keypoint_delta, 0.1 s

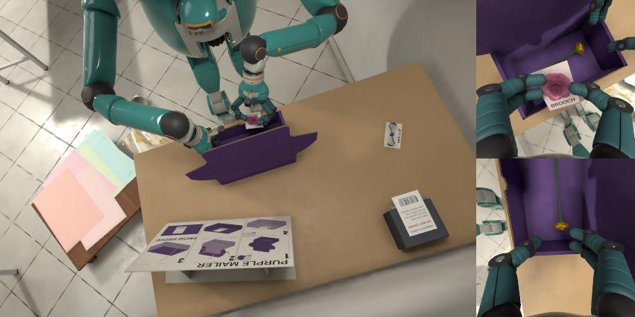R -230 901 342, 24 97 5, 27 -1 -96, 44, tips 0 -31 146, 12 30 146, -12 30 147. L -113 878 421, -13 87 -48, -97 0 25, 34, tips 0 28 130, 12 -21 131, -12 -25 131. Base. Camera 1022, -17 93 32, 98 18 0

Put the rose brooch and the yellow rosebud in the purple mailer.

R465477519524492509525491500t500499500i500500500m500500500 L467505486516503499487502507t500497499i500502499m500503499 B500500500
